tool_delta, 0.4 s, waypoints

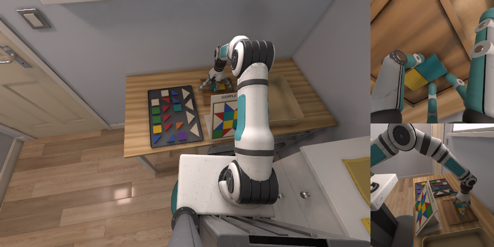R 201 787 698, 0 100 0, -7 0 100, 59, tips 0 -38 147, 109 -36 133, 22 30 147, -21 30 147, -109 -36 133. Base. Camera 818, 0 89 46, 100 0 0

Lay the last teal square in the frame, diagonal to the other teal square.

R518489478500500512501t500501500i504499496m500500500r499500500l496499496
